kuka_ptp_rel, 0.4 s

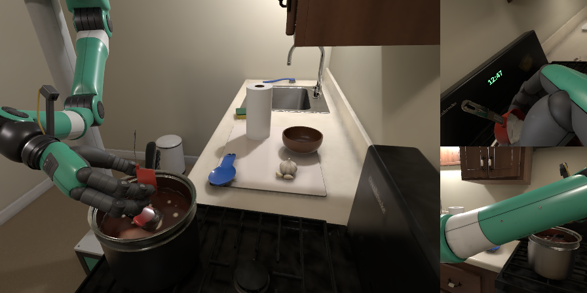R joints 68 49 62 57 -73 12, 591 -635 1172, 73 47 -49, 55 -84 2, 48, tips 22 22 153, 30 90 155, 6 91 154. Camera 832 -959 1445, -23 85 -48, 97 24 -5

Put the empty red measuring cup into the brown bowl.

PTP_REL {A1 -7.34, A2 1.64, A3 -0.12, A4 -3.98, A5 -2.12, A6 -4.44}
GRIP(33.3)
